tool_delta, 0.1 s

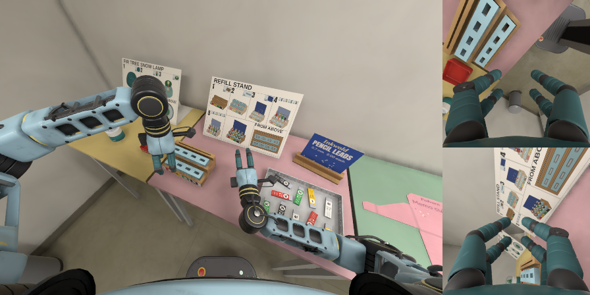R 82 433 335, -1 1 100, 19 98 -1, 16, tips 19 -16 131, 19 16 131, -19 16 131, -19 -16 131. L -170 381 267, -12 99 -2, 27 1 -96, 45, tips 19 30 131, 19 -31 131, -19 -31 131, -19 31 131. Base. Head 1 49. Camera 585, 0 76 65, 100 0 0

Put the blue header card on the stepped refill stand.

R524504513518493483501t500500500i500500500m500500500r500500500 L500500500500500500499t500500500i500501500m500501500r500500500 B500500500
